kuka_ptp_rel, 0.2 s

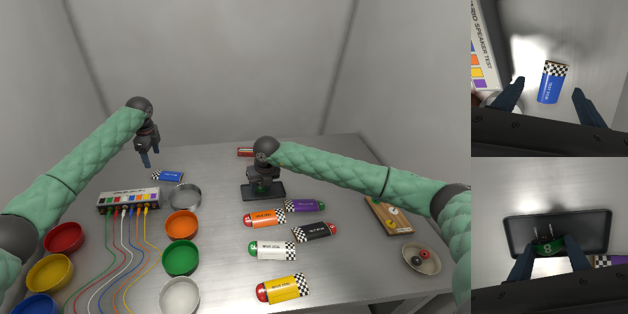R joints 40 51 -57 102 -124 84 -134, 738 -334 34, 8 0 -100, -5 -100 0, 48. L joints 60 12 -58 62 52 -96 -78, 958 29 111, -1 1 -100, 89 -45 -2, 78. Torso joints 851. Camera 147 -32 768, 71 -24 -66, -32 -95 0

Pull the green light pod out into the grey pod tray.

R: PTP_REL {A1 -0.35, A2 -0.29, A3 -0.37, A4 -0.78, A5 -0.45, A6 -0.84, A7 -0.22}
R: GRIP(38.2)
